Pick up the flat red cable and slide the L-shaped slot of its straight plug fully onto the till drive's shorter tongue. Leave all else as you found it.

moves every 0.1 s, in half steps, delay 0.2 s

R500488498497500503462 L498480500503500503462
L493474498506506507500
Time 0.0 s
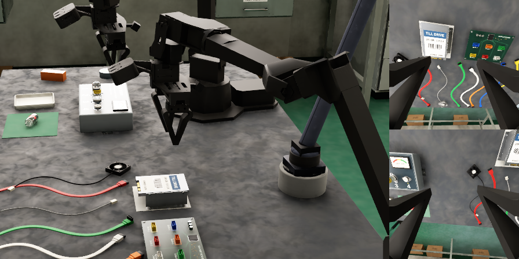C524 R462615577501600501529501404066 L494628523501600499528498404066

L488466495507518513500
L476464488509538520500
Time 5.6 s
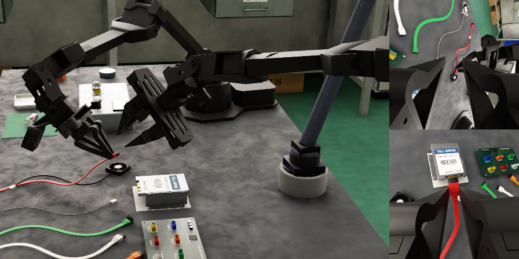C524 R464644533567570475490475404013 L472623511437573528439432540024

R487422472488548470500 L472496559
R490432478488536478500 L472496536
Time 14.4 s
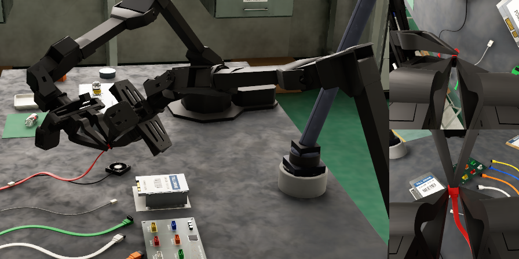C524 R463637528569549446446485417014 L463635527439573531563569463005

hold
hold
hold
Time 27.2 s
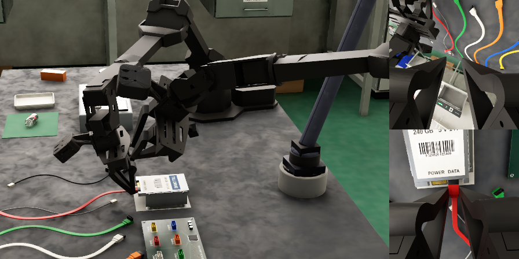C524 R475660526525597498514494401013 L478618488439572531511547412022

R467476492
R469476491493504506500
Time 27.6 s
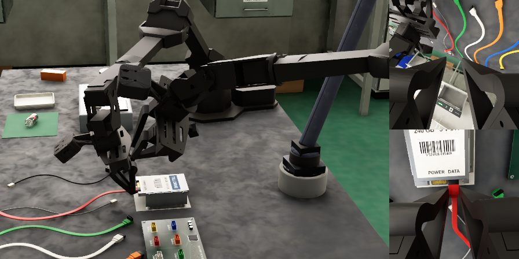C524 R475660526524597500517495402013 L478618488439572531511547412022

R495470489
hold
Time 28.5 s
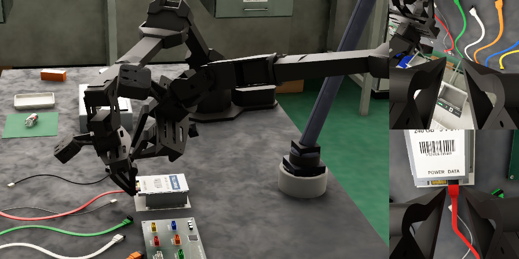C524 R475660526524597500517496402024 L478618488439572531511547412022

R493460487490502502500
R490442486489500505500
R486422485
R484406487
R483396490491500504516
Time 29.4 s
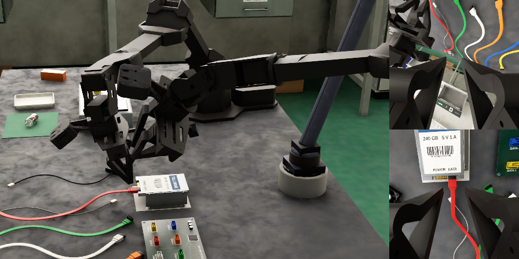C524 R473651525524597499518495402035 L478618488439572531511547412022

R489432499
R493452498
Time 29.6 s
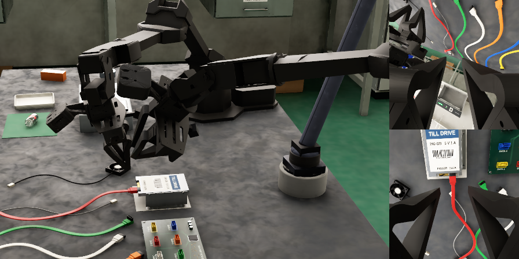C524 R472643525523597499518494402040 L478618488439572531511547412022

R495466497
hold
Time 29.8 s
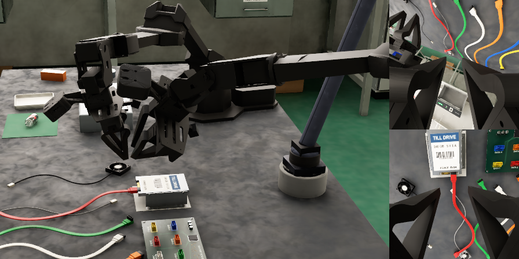C524 R471638526524597499518495402040 L478618488439572531511547412022

hold
hold
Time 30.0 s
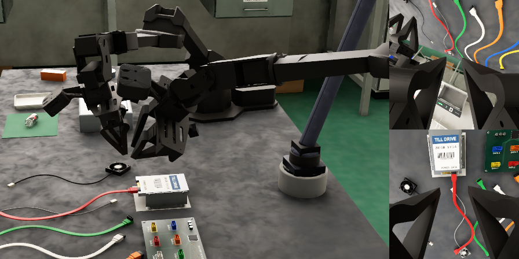C524 R471636525524597500519495402040 L478618488439572531511547412022

hold
hold
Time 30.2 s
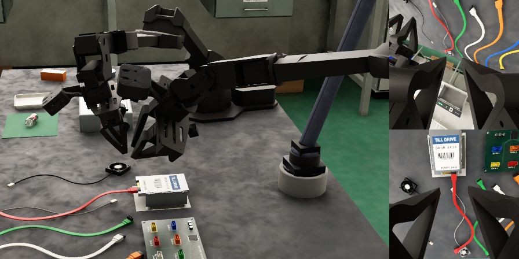C524 R471636525524597500519495402040 L478618488439572531511547412022

hold
hold
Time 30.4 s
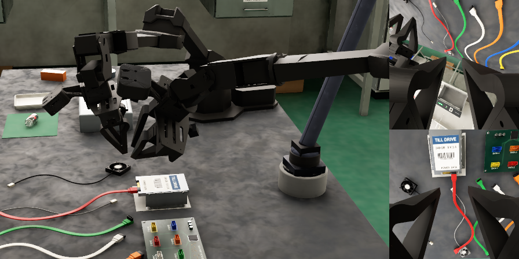C524 R471636525524597500519495402040 L478618488439572531511547412022

hold
hold
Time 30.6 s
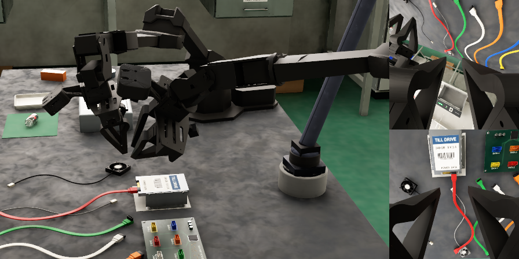C524 R471636525524597500519495402040 L478618488439572531511547412022

hold
hold
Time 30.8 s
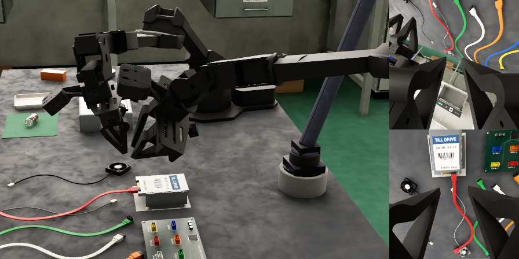C524 R471636525524597499519495402040 L478618488439572531511547412022

done
